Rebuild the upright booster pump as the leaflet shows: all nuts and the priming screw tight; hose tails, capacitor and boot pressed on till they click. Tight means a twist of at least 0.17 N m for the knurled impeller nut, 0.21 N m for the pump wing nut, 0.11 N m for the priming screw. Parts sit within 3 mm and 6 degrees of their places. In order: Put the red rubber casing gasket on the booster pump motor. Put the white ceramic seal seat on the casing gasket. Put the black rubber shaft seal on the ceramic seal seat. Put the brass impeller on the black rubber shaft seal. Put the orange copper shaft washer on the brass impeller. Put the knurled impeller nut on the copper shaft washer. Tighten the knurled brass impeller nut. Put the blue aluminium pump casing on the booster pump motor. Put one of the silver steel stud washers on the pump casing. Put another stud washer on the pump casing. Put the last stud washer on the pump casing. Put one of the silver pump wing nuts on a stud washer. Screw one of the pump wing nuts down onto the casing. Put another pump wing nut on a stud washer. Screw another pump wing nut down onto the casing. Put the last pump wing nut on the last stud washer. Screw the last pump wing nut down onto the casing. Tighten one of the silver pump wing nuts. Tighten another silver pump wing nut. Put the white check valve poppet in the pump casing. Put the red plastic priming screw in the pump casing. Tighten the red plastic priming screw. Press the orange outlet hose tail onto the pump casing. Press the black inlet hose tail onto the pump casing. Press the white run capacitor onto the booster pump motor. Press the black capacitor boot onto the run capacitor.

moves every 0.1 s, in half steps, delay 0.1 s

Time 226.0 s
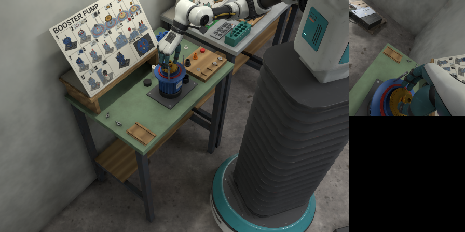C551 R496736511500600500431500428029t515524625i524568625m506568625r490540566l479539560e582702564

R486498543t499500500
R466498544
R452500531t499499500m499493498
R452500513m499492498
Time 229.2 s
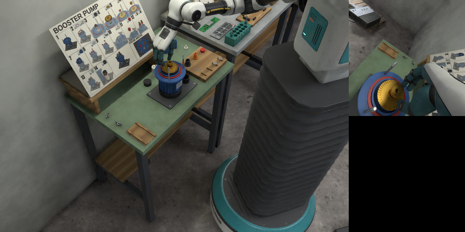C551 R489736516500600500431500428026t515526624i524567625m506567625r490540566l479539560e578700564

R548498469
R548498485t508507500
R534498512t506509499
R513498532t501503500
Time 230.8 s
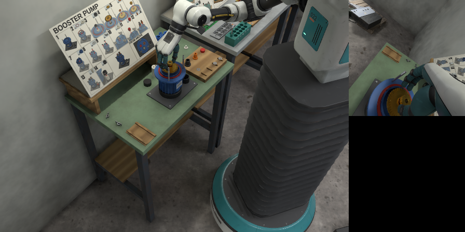C551 R494736511500600500431500428034t512519625i524567625m506568625r490540566l479539560e581704560

Rt504510498
R504498499t502509498
R521498501t499508498
R531498508
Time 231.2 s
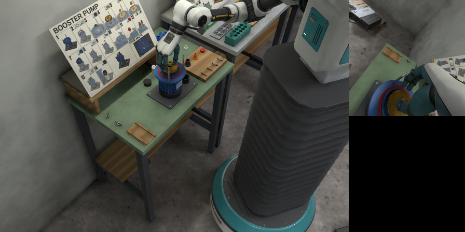C551 R494736510500600500431500428028t520525624i524568625m506568625r490540566l479539560e581704560

R526498522t497500501
R509498535t497496501
R484498541t497495501
R463500541
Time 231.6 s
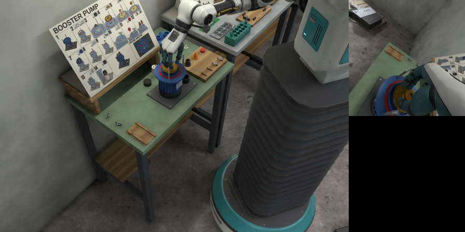C551 R498736514500600500431500428025t517530624i523568625m507572626r490540566l479539560e584695570

R453500525m499491498
R456500505i499495499m499493498
R472498478i499493499m500499500
R493496458i500498500
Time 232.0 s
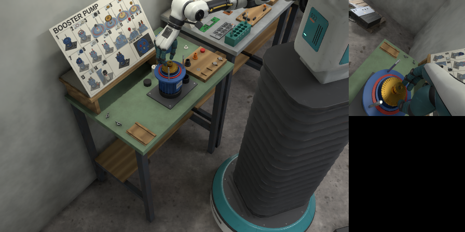C551 R492736519500600500431500428028t515526624i524571626m506567625r490540566l479539560e580695569

R518496452
R536496457i500501500m500501500
R549498473t505503500
R547496490t510507500
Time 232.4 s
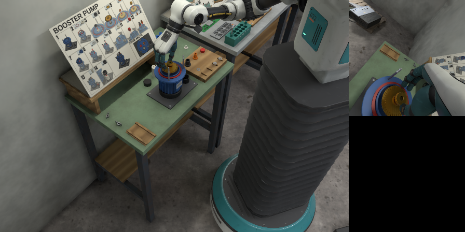C551 R492737513500600501431500428032t507520624i524567625m506567625r490540566l479539560e580703561

R531498517t507508499
R509498535t501502500
R483498544t499499500
R461500541
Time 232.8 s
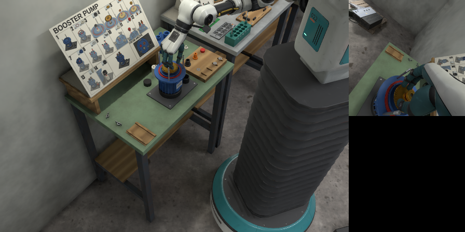C551 R499736513500600500431500428026t517527624i524568625m506568625r490540566l479539560e584695570

R451500527t499499500m499492498
R456500505m500493498
R472498478i499494499m500498500
R493496458i500498500m500501500
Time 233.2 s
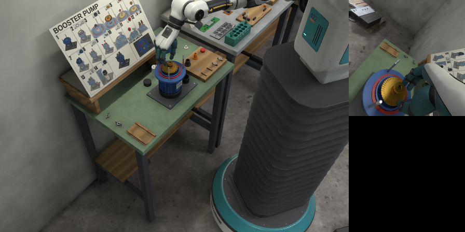C551 R491737519500600500431500428027t515526624i524569625m506567625r490540566l479539560e580695569

R518496450
R538496457i500501500m500501500
R549498473
R547498490t509508500
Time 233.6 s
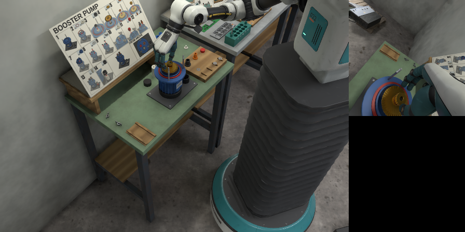C551 R492737512500600501431500428033t508519624i524567625m506568625r490540566l479539560e580703561

R529498517t505507499
R509498535t501502500
R483498544t499500500
R463500541t499499500
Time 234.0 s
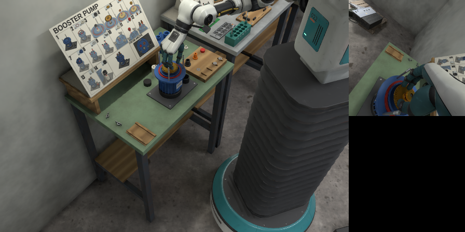C551 R498736513500600500431500428026t516527624i524568625m506569625r490540566l479539560e584695570

R453500527m499492498
R456500507i499495499m499493498
R472498478i499493499m500498500
R493496458i499498500m500501500
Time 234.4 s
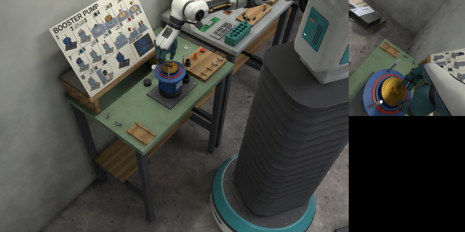C551 R491737519500600500431500428027t515526624i524569625m506567625r490540566l479539560e580695569

R518496450
R536496455i500501500m500501500
R548498471
R547498490t508508500
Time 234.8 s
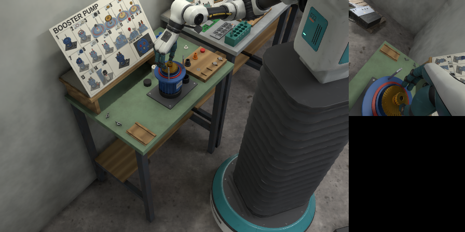C551 R491737513500600501431500428031t509521624i523567625m506568625r490540566l479539560e580703561

R529498517t505507499
R509498535t501502500
R483498544t499499500
R463500541
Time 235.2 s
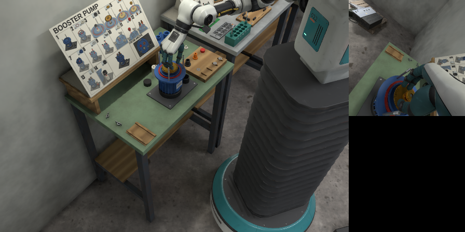C551 R498736514500600500431500428027t516527624i524568625m507570626r490540566l479539560e584695570

R453500527m499492499
R456500507m500493499
R472498478i499494499m500499500
R493496458i500498500
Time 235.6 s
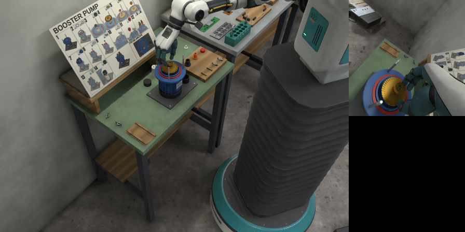C551 R491737519500600500431500428027t515526624i524569625m506567625r490540566l479539560e580695569

R518496450
R536496457i500501500m500501500
R549498473t505503500
R547498490t509508500
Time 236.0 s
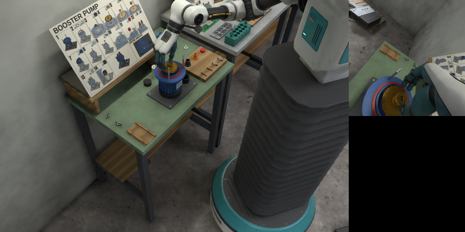C551 R492737513500600501431500428033t508519624i524567625m506568625r490540566l479539560e580703561

R531498517t506508499
R509498535t501502500
R483498544
R461500541t498499500
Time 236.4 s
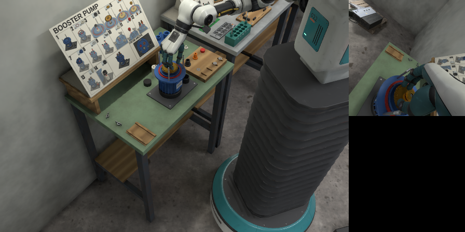C551 R499737514500600500431500428027t517527624i524568625m507571626r490540566l479539560e584695570

R451500527t499499500m499492498
R454500508i499495500m499493498
R472498478m500498499
R495496458m500501500
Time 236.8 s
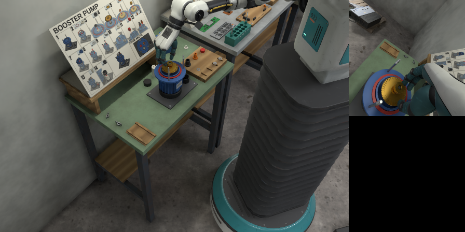C551 R492737519500600500431500428028t515526624i524571626m506568625r490540566l479539560e580695568

R520496449
R536496457i500501500m500501501
R549498473
R547498490t509508500
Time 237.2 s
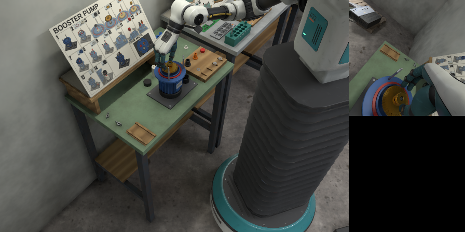C551 R491737513500600501431500428031t509521624i524567626m506568625r490540566l479539560e580704561

R531498515t506508500
R507498535t501502500
R481498544t499499500
R463500541
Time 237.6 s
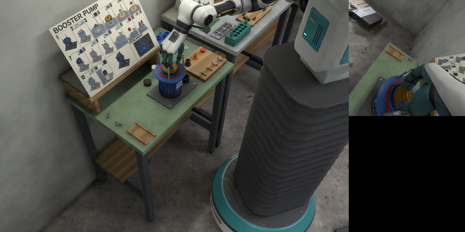C551 R498737514500600500431500428027t516527625i524568626m507571626r490540566l479539560e584696570

R453500527m499492498
R456500507i498496499m500493498
R472498478i498494499m500499500
R493496458
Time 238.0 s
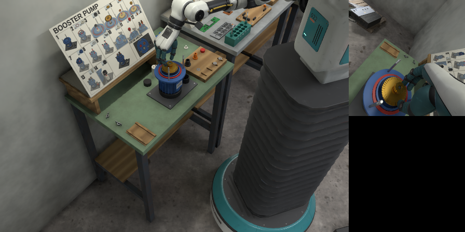C551 R491737519500600500431500428027t515526624i524569626m506567625r490540566l479539560e580695568

R518496450i501500500
R532496456i501501500
R527496470t505504500
Rt509508500
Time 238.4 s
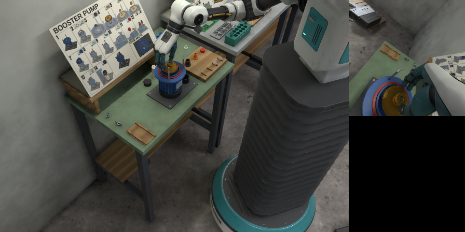C551 R492737513500600501431500428033t507519625i524567625m506567626r490540566l479539560e580704561

Rt509511499
Rt505511498
Rt503510498
R510500499t500507499
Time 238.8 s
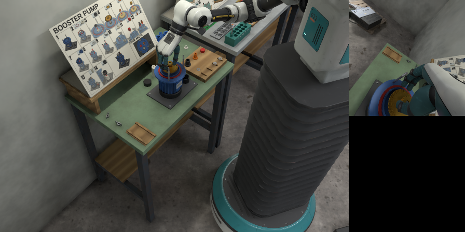C551 R494737510500600500431500428028t518525625i524568625m506567626r490540566l479539560e581705560

R528500503t499506499
R533498514t498504499
R522498529t497497500
R498498540t497495501
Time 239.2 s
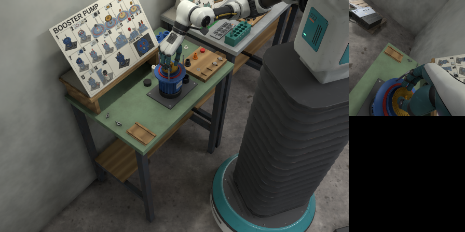C551 R497737511500600500431500428022t518531624i524568625m506567626r490540566l479539560e583701565

R474498542t498495501
R455500534m499494498
R449500519m499490497
R459500494i498494499
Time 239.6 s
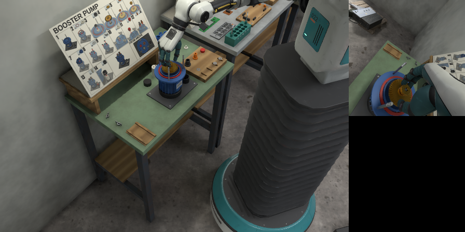C551 R495737518500600500431500427031t515526624i526573626m507571626r490540566l479539560e582692572

R479496468i498496499m499500500
R508496450i499499500m500502501
R530496451
R541496466
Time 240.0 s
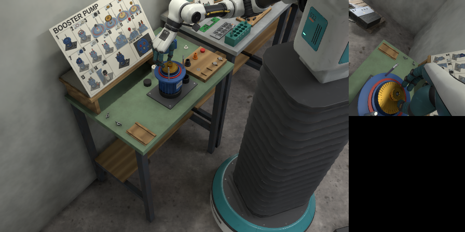C551 R490737515500600500431500428027t514525624i523567625m506567625r490540566l479539560e578702562

R539496490t507506500
R519498509t510509500
R495500522t504505500
R484500519t500501500
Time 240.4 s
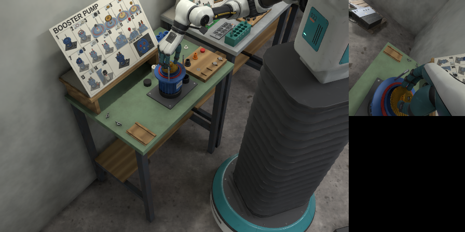C551 R496737512500600500431500428027t516526625i523567625m506568626r490540566l479539560e582701565

Rt498499500
hold
hold
hold
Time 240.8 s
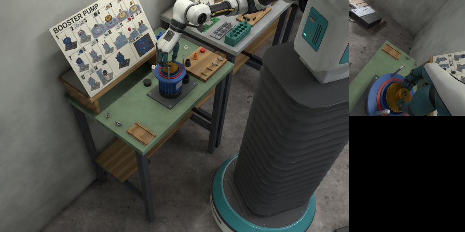C551 R494737515500600500431500428026t515526625i523567625m506568626r490540566l479539560e581699566

hold
hold
R501498496
hold
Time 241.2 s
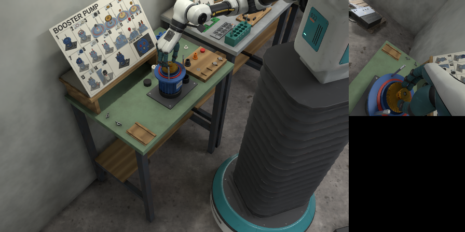C551 R494737515500600500431500428027t515526625i523567625m506568626r490540566l479539560e581699566

hold
hold
Rt500506500i500495500m500494500
hold
Rt500506500i500495500m500494500
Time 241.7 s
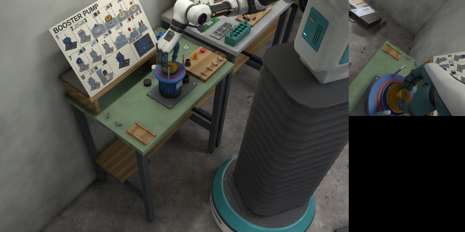C551 R494737515500600500431500428022t515528625i523565626m506565626r490540566l479539560e581699566

Rt500500499i500495500m500494500
Ri500495500m500499499
Rt501512497i500496498m500495497
Rt502526492i499492496m499490495r500500497l500500498
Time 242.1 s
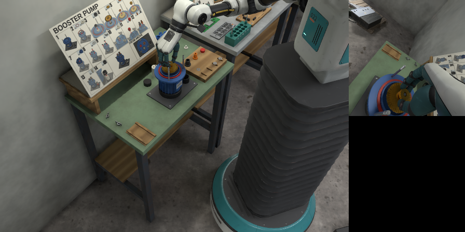C551 R494737515500600500431500428019t515527625i524561626m506562626r490540566l479539560e581699566

Rt504536485i498487494m499485493
Rt504536484i497485494m499484492r500500497l501500497
Rt503534485m499483492r500500497
R499496496500510500500l501501497
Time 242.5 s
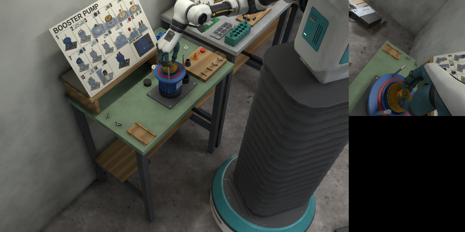C551 R494737515500600500431500428015t516531624i524560625m506562625r490540563l479539557e581699566

R499496496500526500500r500500497
R499496498500538500500r500500497l500500498
R498496499501544502500l500500498
R498496499501544502500r499501498l500500498
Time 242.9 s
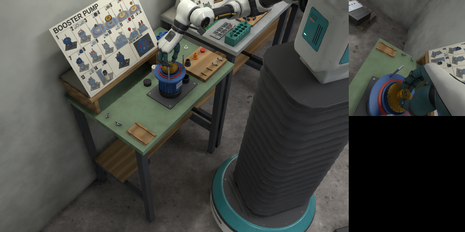C551 R494737515500600500420500440015t513531624i523560625m505562625r491540559l479540554e583701565

R497496497500544500500
R498496499500542500500
R498496499500542500500t510533486r500501498l500501499
R496496499502544499500
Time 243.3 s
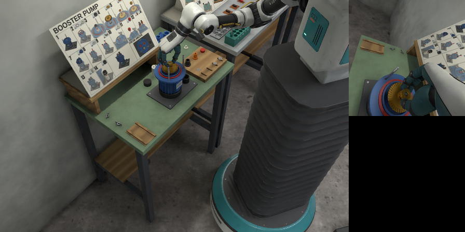C551 R494737514500600499408500462013t509532624i524559624m505562625r490541558l479540552e587709557

R496496499502544499500t513533486r500501499l500501499
R498496501502538499500
R498496501502526501500t515534485r500502499l500501499
R498496501502518499500
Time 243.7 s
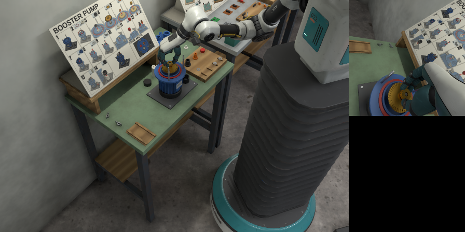C551 R494737514500600499401500489013t508532624i524558624m505562625r490542556l478541551e588717545

R499498498500496500500
Rt517534485m500482491
hold
hold
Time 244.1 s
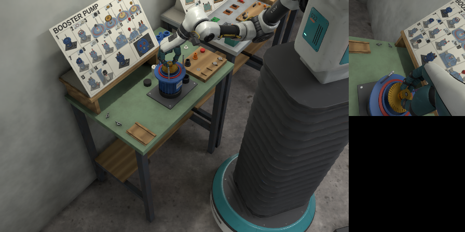C551 R494737514500600499401500489013t509532624i524558624m505562625r490543556l478542551e588717545

hold
Rt513525491i498491496m500487494
R499498498500502500500t504508498i499497499m500496498
Rt500499500i500501500m500501500
Rt500497500i500504500m500503500
Rt501494500i500506500m500505500
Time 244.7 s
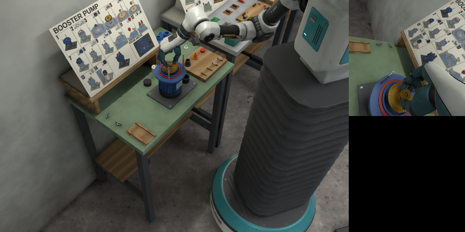C551 R494737514500600499401500489016t508530624i524559624m505563625r490543556l478542551e588718544

Rt505490500i500512501m501510500r500499502l500499501
Rt505493500i500511501m501507500r500498506l501498505
Rt504497501i500506501m501503500r500498504l500498504
R501492498t502501500r500498506l501499506
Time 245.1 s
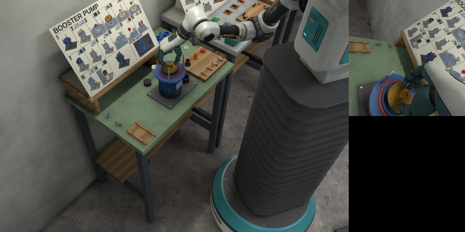C551 R494737514500600499401500489035t512521624i524570625m505572626r490542558l478541552e588718544

R501476498r500499505
R496456499501500502500t501501500l501500504
R479438506502500508500l500500502
R460428515504500515500r500500501
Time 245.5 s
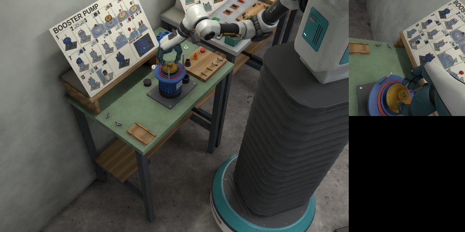C551 R494734514499600499401499489034t514522624i524572626m506571625r490540565l479539558e587716546

R442424524506500521500
R430422527504500522500
R425424530505500519500
R431434537504500515500
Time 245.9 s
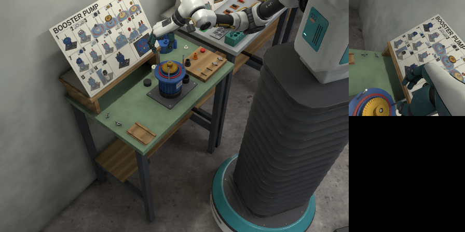C551 R486722518489599502401490489034t514522624i524572626m506571625r490540565l479539559e579711551

R460474554502500508500
R495518567499500498500
R526552576497500488500
R538564573495500483500
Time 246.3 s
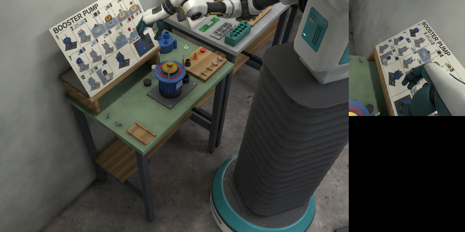C551 R475715529483598504402483489034t515522624i524572626m506571625r490540566l479539559e575699563

R540566566497500480500
R535564555497500480500
R525554539497500482500
R514542523497500488500
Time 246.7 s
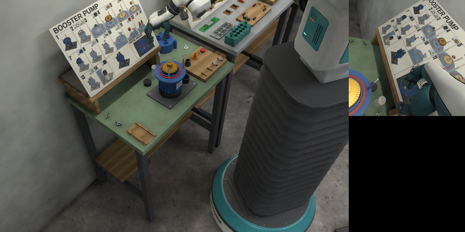C551 R482727542494600501401495489034t515522624i524572626m506571625r490540566l479539559e581673582

R506524509498500494500
R502508501
hold
R501498498
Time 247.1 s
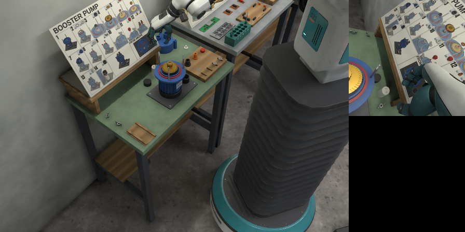C551 R484734545500600500401500489034t515522624i524572626m506571625r490540566l479539559e581672582

hold
hold
B498499501
B491496503
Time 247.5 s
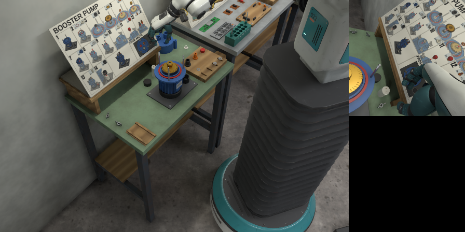C551 R484734545500600500401500489034t515522624i524572626m506571625r490540566l479539559e581672582

B483492506
B474488509
B467484511
B462482513
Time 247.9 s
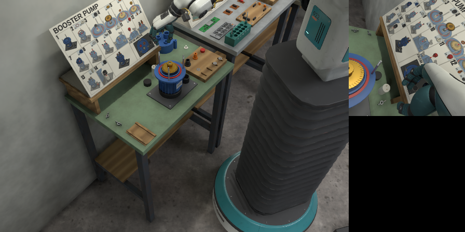C551 R487734547500600500401500488034t515522624i524572626m506571625r490540566l479539559e584672586

B459481514
B457480514
B458480514
B462482513
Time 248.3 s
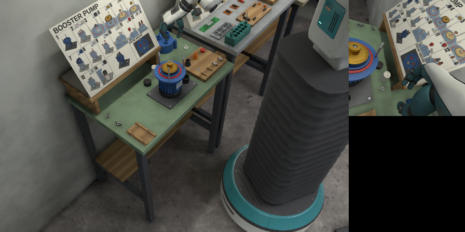C551 R498734555500600500401500484034t515522624i524572626m506571625r490540566l479539559e593672597

B467484512
B473487509
B480491507
B489495504
